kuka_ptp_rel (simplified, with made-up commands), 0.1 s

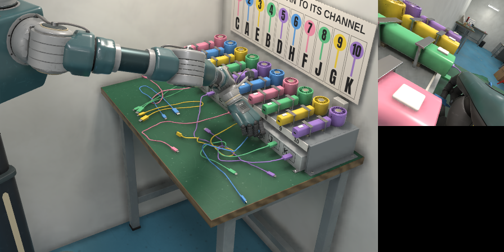R joints 72 34 -108 52 -127 84 -34, 617 -406 24, 17 -20 -97, -31 -94 14, 2, tips 17 35 105, 18 60 108, 6 46 63, -10 43 56, -22 42 51. Torso joints 758. Base. Camera -484 -1046 892, 64 54 -55, 65 -76 0

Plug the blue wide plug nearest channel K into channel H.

PTP_REL {A1 0.06, A2 0.54, A3 -0.08, A4 1.36, A5 -0.15, A6 0.41, A7 0.74}
GRIP(0.0)
